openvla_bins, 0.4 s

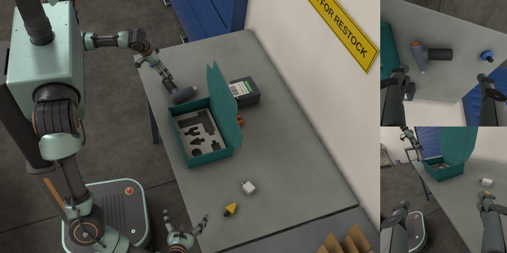R -16 328 1436, 16 -55 82, 98 16 -8, 126, tips 0 -75 146, 12 74 147, -12 74 147. L -133 -268 1806, 34 37 87, -50 -71 50, 126, tips 0 75 145, 12 -74 147, -12 -74 147. Base. Camera 1475, 0 -57 -82

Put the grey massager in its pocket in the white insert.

128 128 128 128 128 128 253 128 133 128 128 123 128 128 123 128 137 134 130 125 131 126 251 128 122 128 128 134 128 128 134 128 128 128 128
